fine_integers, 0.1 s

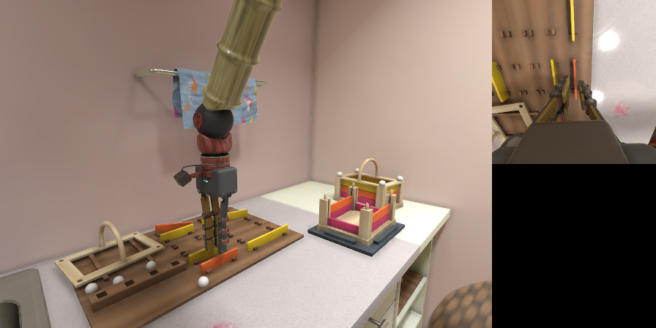R 593 31 68, 0 -1 -100, -100 -10 0, 18. Base. Camera 115 313 351, 78 -60 -18, -61 -79 -1
59330,3105,6777,23288,-21072,100,1800,0,0,0

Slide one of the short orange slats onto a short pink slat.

59226,3199,5720,23292,-21080,72,1800,6,-2,-1
